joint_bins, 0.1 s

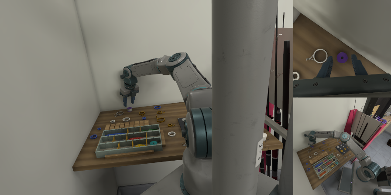R joints -138 -76 -114 57 -68 59 7, 787 -194 54, 35 2 -94, 6 -100 0, 46. Torso joints 435. Base. Camera -170 331 485, 77 -53 -35, -60 -79 -12

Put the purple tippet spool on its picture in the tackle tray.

128 126 127 128 127 126 129 99 128 128 128 128
